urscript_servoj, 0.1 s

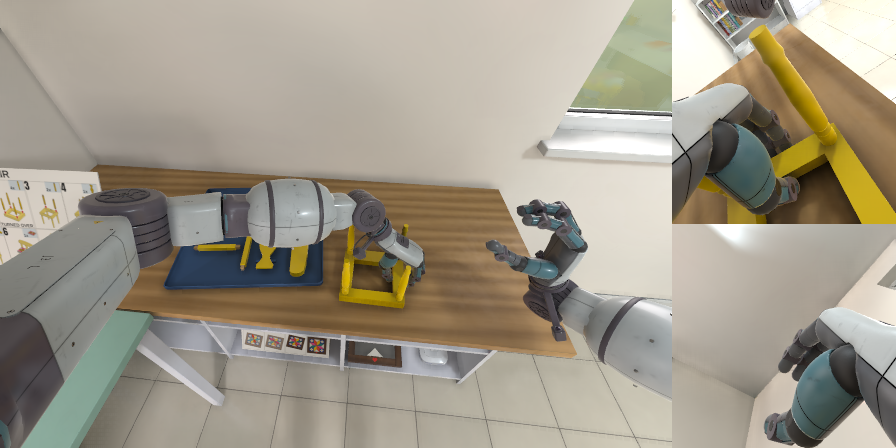R joints 54 64 -65 97 40 91 50, 543 -266 322, 6 93 36, 6 -37 93, 56, tips 21 20 153, 30 96 154, 6 96 154. L joints 88 25 -93 90 89 -46 -34, 633 -119 22, -1 0 -100, 3 100 0, 23, tips 21 -36 152, 34 -79 154, 9 -79 154. Torso joints 496. Base. Head 6 46. Camera 185 8 684, 69 7 -72, 10 -99 0
servoj([0.9378, 1.1102, -1.1422, 1.6944, 0.6909, 1.5839, 0.8774]) # right
rq_move(135) # right
set_thumb([0.021, 0.020, 0.153]) # right
set_index([0.030, 0.096, 0.154]) # right
set_middle([0.006, 0.096, 0.154]) # right
servoj([1.5333, 0.4356, -1.6159, 1.5709, 1.5577, -0.7946, -0.5882]) # left
rq_move(206) # left
set_thumb([0.021, -0.036, 0.152]) # left
set_index([0.034, -0.079, 0.154]) # left
set_middle([0.009, -0.079, 0.154]) # left
set_torso([0.496])
set_base([0.000, 0.000, 0.0000])
set_head([0.1051, 0.8032])

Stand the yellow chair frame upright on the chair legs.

servoj([0.9362, 1.1095, -1.1432, 1.6928, 0.6905, 1.5852, 0.8772]) # right
servoj([1.5506, 0.4355, -1.6286, 1.5769, 1.5694, -0.7954, -0.5841]) # left
rq_move(238) # left
set_thumb([0.024, -0.066, 0.142]) # left
set_index([0.031, -0.063, 0.149]) # left
set_middle([0.008, -0.065, 0.148]) # left
